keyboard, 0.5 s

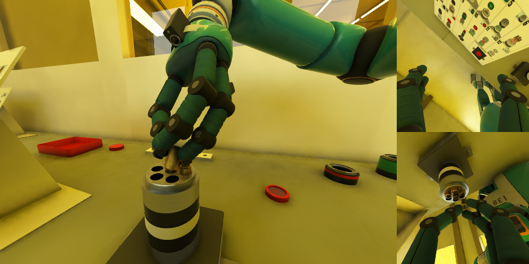R -27 37 120, -23 80 -55, 76 -21 -62, 1, tips 0 -8 145, 12 14 147, -12 5 146. L -404 -116 8, -10 97 22, 92 0 40, 126, tips 0 75 145, 12 -74 147, -12 -74 147. Base. Camera 192, 0 22 98, 100 0 0

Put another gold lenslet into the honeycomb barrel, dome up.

R> a4 r7 s9 i19 q1 l8 x1
